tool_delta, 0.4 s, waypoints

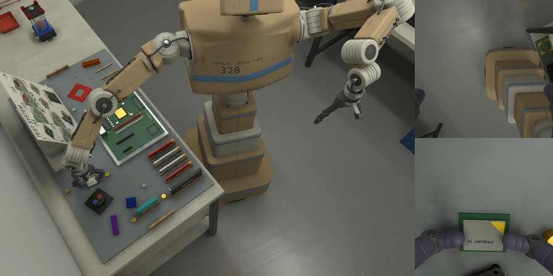R -501 1377 517, 0 100 0, 90 0 44, 36, tips 0 -27 130, 0 25 130. L 453 1028 628, 0 100 0, -97 0 -22, 126, tips 0 75 146, 0 -74 147. Base. Camera 1388, 0 88 47, 100 0 0

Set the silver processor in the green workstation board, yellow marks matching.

R500500496500500500485t500505498i500493498 L500500500500500500500 B500500500
